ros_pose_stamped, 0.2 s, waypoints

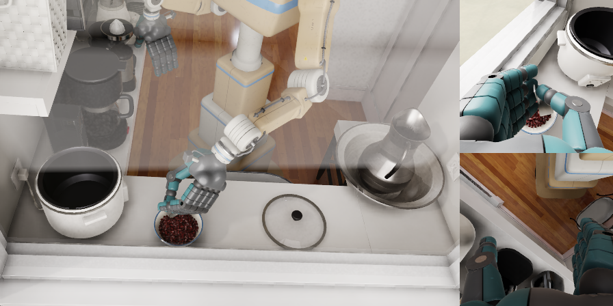R 306 -241 42, 0 0 -100, 0 100 0, 156, tips 0 -96 181, 43 93 184, 14 93 184, -14 93 184, -43 93 184. L 747 430 178, 73 -13 -67, -18 -98 -1, 0, tips 0 12 177, 43 -8 182, 14 -8 182, -14 -8 182, -43 -8 182. Camera 1168 918 1166, -51 -40 -76, -72 69 12
right_pose: {position: {x: 0.3056, y: -0.2413, z: 0.0424}, orientation: {x: 0.000, y: -1.000, z: 0.001, w: 0.001}}
right_gripper: {position: 0.1564}
right_thumb: {thumb_x: 0.0000, thumb_y: -0.0958, thumb_z: 0.1806}
right_index: {index_x: 0.0427, index_y: 0.0929, index_z: 0.1837}
right_middle: {middle_x: 0.0142, middle_y: 0.0929, middle_z: 0.1837}
right_ring: {ring_x: -0.0142, ring_y: 0.0929, ring_z: 0.1837}
right_little: {little_x: -0.0427, little_y: 0.0929, little_z: 0.1837}
left_pose: {position: {x: 0.7473, y: 0.4304, z: 0.1781}, orientation: {x: 0.911, y: -0.085, z: 0.402, w: 0.032}}
left_gripper: {position: 0.0000}
left_thumb: {thumb_x: 0.0000, thumb_y: 0.0124, thumb_z: 0.1770}
left_index: {index_x: 0.0427, index_y: -0.0080, index_z: 0.1823}
left_middle: {middle_x: 0.0142, middle_y: -0.0081, middle_z: 0.1823}
left_ring: {ring_x: -0.0142, ring_y: -0.0081, ring_z: 0.1823}
left_little: {little_x: -0.0427, little_y: -0.0080, little_z: 0.1822}

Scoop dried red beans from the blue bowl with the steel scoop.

right_pose: {position: {x: 0.3054, y: -0.2411, z: 0.0424}, orientation: {x: 0.000, y: -1.000, z: 0.001, w: 0.000}}
left_pose: {position: {x: 0.7489, y: 0.4306, z: 0.1757}, orientation: {x: 0.911, y: -0.078, z: 0.403, w: 0.036}}
left_thumb: {thumb_x: 0.0000, thumb_y: -0.0023, thumb_z: 0.1704}
left_index: {index_x: 0.0427, index_y: -0.0013, index_z: 0.1793}
left_middle: {middle_x: 0.0142, middle_y: 0.0028, middle_z: 0.1772}
left_ring: {ring_x: -0.0142, ring_y: 0.0010, ring_z: 0.1782}
left_little: {little_x: -0.0427, little_y: -0.0012, little_z: 0.1793}
